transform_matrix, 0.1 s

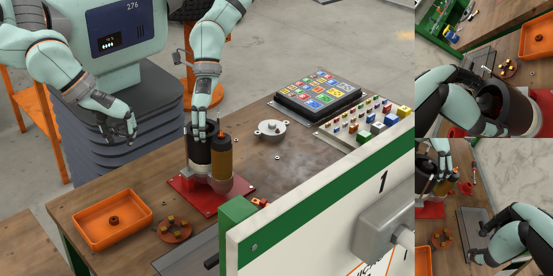R 447 -218 252, 0 0 -100, 76 65 0, 14, tips 12 21 105, 13 58 105, 5 37 62. L 417 -1 166, 2 1 -100, -71 70 0, 69, tips 13 -1 105, 18 -82 105, 3 -83 105. Base. Camera 1133 -520 795, -64 48 -60, 62 79 -3
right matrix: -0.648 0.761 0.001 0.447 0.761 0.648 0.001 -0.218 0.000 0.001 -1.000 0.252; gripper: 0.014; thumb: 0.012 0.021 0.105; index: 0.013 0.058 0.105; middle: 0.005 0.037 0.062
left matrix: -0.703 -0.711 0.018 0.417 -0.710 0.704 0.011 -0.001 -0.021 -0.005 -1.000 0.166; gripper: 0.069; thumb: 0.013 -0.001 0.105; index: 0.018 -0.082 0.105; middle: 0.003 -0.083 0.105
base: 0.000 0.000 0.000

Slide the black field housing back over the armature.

right matrix: -0.648 0.761 0.001 0.446 0.761 0.648 0.001 -0.218 0.000 0.001 -1.000 0.252; gripper: 0.015; middle: 0.005 0.037 0.061
left matrix: -0.704 -0.710 0.020 0.417 -0.710 0.704 0.011 -0.002 -0.022 -0.006 -1.000 0.155; gripper: 0.054; thumb: 0.015 -0.039 0.098; index: 0.017 -0.057 0.105; middle: 0.004 -0.070 0.105
